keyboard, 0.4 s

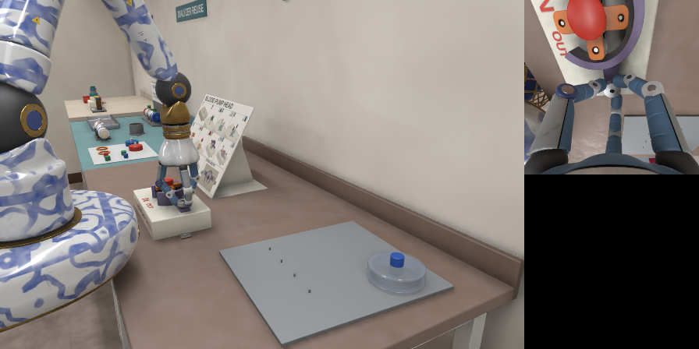R -190 337 842, -1 100 0, 99 1 -12, 18, tips 0 -16 146, 17 1 145, -10 15 145. Base. Camera 411, -1 31 95, 100 2 0

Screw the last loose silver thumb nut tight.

> s1 q10 z2 thumb -1 -23 12 index 36 -3 19 middle -16 33 19
